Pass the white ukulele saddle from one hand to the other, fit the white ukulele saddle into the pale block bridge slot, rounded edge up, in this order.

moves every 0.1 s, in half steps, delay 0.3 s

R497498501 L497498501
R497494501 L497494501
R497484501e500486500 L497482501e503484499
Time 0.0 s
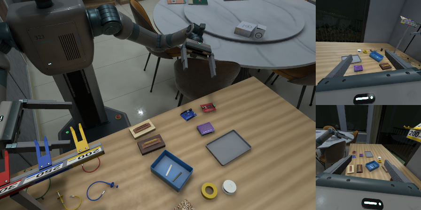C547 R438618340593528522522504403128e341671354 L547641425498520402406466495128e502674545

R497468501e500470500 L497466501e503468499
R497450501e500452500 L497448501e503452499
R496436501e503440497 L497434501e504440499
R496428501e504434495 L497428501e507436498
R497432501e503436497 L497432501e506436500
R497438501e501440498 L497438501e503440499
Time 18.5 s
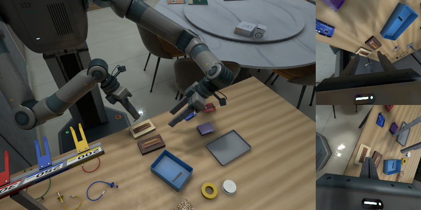C547 R478676392547588490560460431002e374657383 L515669385439579493487481403070e536629472

R503546505503510511500
R499530502 L497498501
R497512501501502504500
R497504501
hold
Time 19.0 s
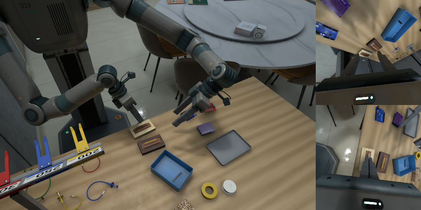C547 R481686395541591492549471418002e377660391 L518669385439579493487481403070e536628471

hold
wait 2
Re502490488
Re501482473
Re499474458
Re500470456 L497498501
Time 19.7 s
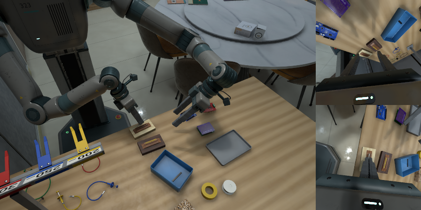C547 R481688395539592492549472417002e378660391 L518669385439579493487481403070e536628471

R496502501501500504500
R496506499500502506500
R496512499499502508500e516496508
R498514499497504508500
R498514499498502506500
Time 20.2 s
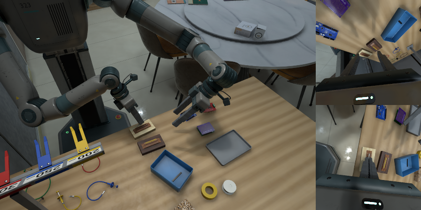C547 R481688395538592492549472417002e377656385 L518669385439579493487481403070e536628471

R497512501
R497510501
R497506501502500501500
R497502501503500503500
R497500503508500507500
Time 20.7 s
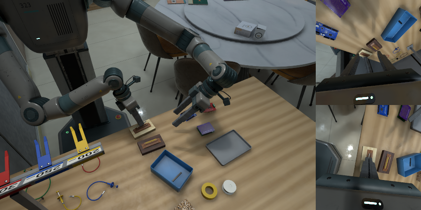C547 R481691395534594491549474417002e379656386 L518669385439579493487481403070e536628472

R497500503515500511500
R497502501520502517500
R496502499522502522500e540466488
R496502499521502526500
R497502497517500527500
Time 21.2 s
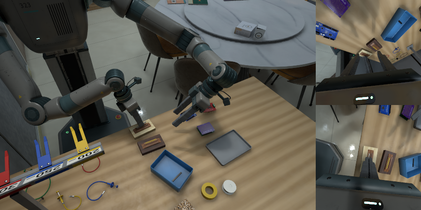C547 R481692395531595494550479416002e381656387 L518669385439579493487481403070e536628472

R497502497509500524500
R496502499499500523500
R496502499491500520500e542462499
R496504501487500519500
R496504499489500515500e534462492
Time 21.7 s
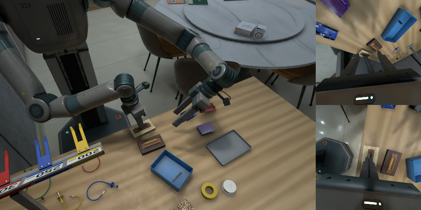C547 R481693394515599507551499414002e389649386 L518670385439579493487481403070e536628472

R497504501492502512500
R500502500495500509500e521472492
R499502502499500504500
hold
hold
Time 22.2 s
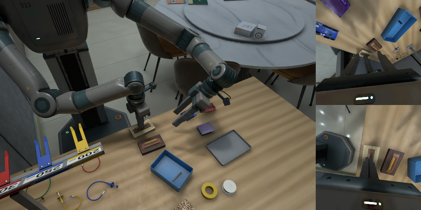C547 R481694394502600501551499414002e396643385 L518669385439579493487481403070e536628472

R497502501
hold
hold
R497498501
R497496501500500500514
hold
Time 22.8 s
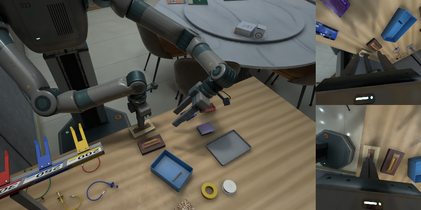C547 R481694394500600500551500414002e397641385 L518669385439579493487481403070e536628471

hold
hold
R497492501
R497476501501500498500
R496456501500500494505
R489444501499500483500
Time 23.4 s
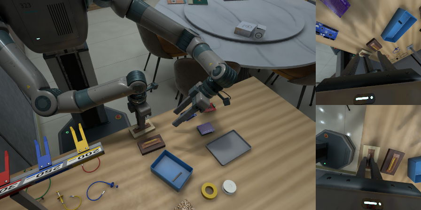C547 R481694394500600500551500414016e397641385 L518669385439579493487481403070e536628472

R480440502499500472505
R474444502498500461500
R472446503497500457500e414542467
R472452503497500457500
R472454503499500458505
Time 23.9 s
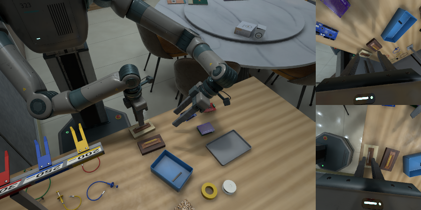C547 R479686394510600500551495414023e394642382 L518669385439579493487481403070e536628472

R474458502500500462500
R476464503501500466500
R482470503499500472500
R484476503499500479500e459528510
Re477526518
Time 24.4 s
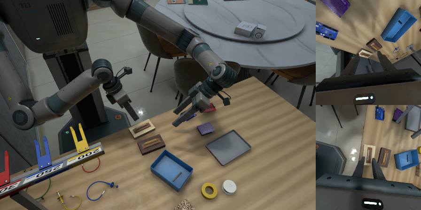C547 R474676395537593498547480414028e377650377 L518669385439579493487481403070e536628472

R494490500500500494503e490524524
hold
hold
hold
hold
